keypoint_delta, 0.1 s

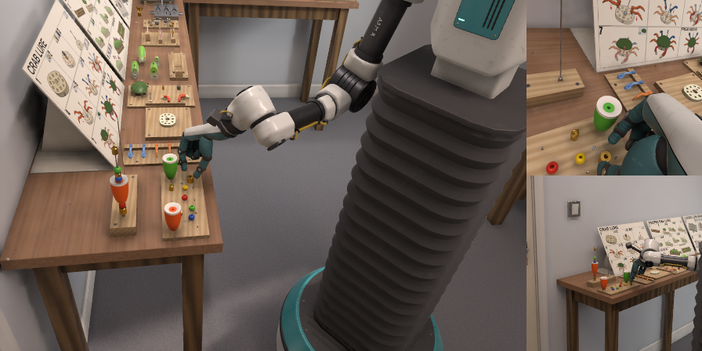R -105 644 809, -20 94 -28, -81 0 58, 12, tips 15 28 125, 15 65 126, 6 44 74, -10 40 66, -21 39 59. Base. Camera 691, 6 62 78, 100 -10 0

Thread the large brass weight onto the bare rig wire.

R499505499503500497496500503t500500500i500500500m500500500r500500500l500500500 B500500500
